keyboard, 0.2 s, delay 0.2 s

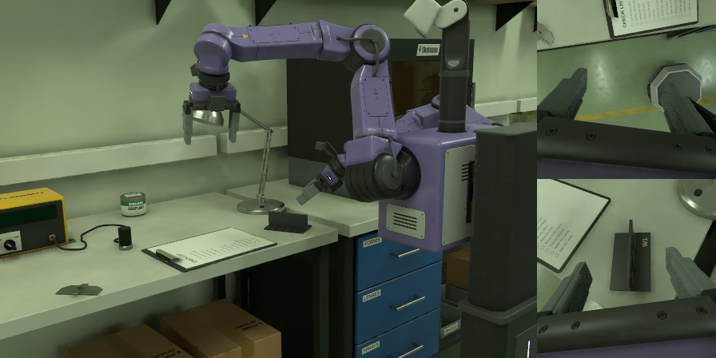R 102 407 1693, -74 64 21, 24 -3 97, 94. L -137 170 1291, -12 96 26, 94 3 34, 94. Camera 518, 0 21 98, 100 2 0

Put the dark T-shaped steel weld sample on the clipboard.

R> a1 f1 s1 e1
